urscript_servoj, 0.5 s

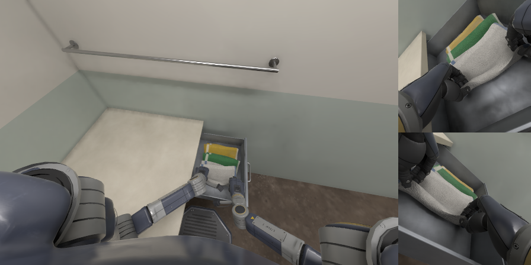R joints -78 -31 15 84 -60 -48 107, 331 -142 717, 27 -1 -96, 96 -1 27, 1, tips 17 44 122, 20 60 126, 4 60 126, -13 52 122, -28 54 109. L joints -57 -7 10 81 -26 -51 55, 341 17 717, -8 0 -100, -99 9 8, 4, tips 17 -42 123, 19 -61 126, 3 -60 125, -12 -55 122, -27 -56 109. Torso joints 674. Base. Head 9 54. Camera 104 10 1526, 58 9 -81, 15 -99 0
servoj([-1.3569, -0.5331, 0.2558, 1.4586, -1.0454, -0.8413, 1.8681]) # right
rq_move(253) # right
set_thumb([0.017, 0.044, 0.122]) # right
set_index([0.020, 0.060, 0.126]) # right
set_middle([0.004, 0.060, 0.126]) # right
set_ring([-0.013, 0.052, 0.122]) # right
set_little([-0.028, 0.054, 0.109]) # right
servoj([-0.9915, -0.1280, 0.1663, 1.4060, -0.4531, -0.8903, 0.9616]) # left
rq_move(245) # left
set_thumb([0.017, -0.042, 0.123]) # left
set_index([0.019, -0.061, 0.126]) # left
set_middle([0.003, -0.060, 0.125]) # left
set_ring([-0.012, -0.055, 0.122]) # left
set_little([-0.027, -0.056, 0.109]) # left
set_torso([0.674])
set_base([0.000, 0.000, 0.0000])
set_head([0.1493, 0.9485])

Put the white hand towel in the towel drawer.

servoj([-1.3559, -0.5337, 0.2607, 1.4610, -1.0244, -0.8342, 1.8508]) # right
rq_move(255) # right
set_thumb([0.018, 0.059, 0.115]) # right
set_index([0.021, 0.045, 0.121]) # right
set_middle([0.004, 0.052, 0.122]) # right
set_ring([-0.013, 0.054, 0.122]) # right
set_little([-0.028, 0.056, 0.109]) # right
servoj([-0.9904, -0.1241, 0.1666, 1.4006, -0.4498, -0.8960, 0.9591]) # left
rq_move(255) # left
set_thumb([0.018, -0.061, 0.115]) # left
set_index([0.020, -0.045, 0.121]) # left
set_middle([0.004, -0.053, 0.122]) # left
set_ring([-0.012, -0.054, 0.122]) # left
set_base([0.000, 0.000, -0.0001])
